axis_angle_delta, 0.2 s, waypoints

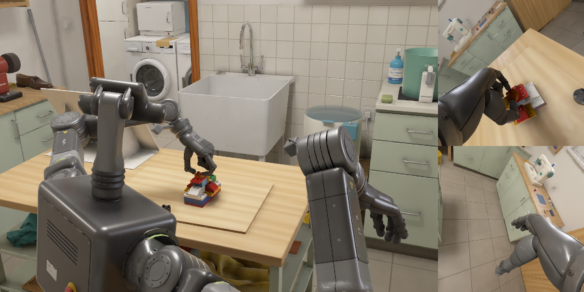R 330 -406 232, 0 0 -100, 98 -20 0, 96, tips 15 -12 123, 21 106 124, 4 106 125, -13 107 122, -28 104 102. L 484 248 88, 0 -2 -100, -39 92 -2, 15, tips 18 -26 107, 17 -67 108, 6 -45 63, -10 -42 56, -21 -42 51. Base. Camera -296 -776 687, 60 71 -36, 76 -65 -3

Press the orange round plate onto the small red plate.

right position: 0.0 0.0 0.0
left position: 0.0 0.0 0.1; gripper: 1.6; thumb: 0.0 0.1 0.0; index: 0.0 -0.1 0.0; middle: 0.0 0.0 0.0; ring: -0.1 0.0 0.0; little: 0.0 0.0 0.0
base: 0.0 0.0 0.0
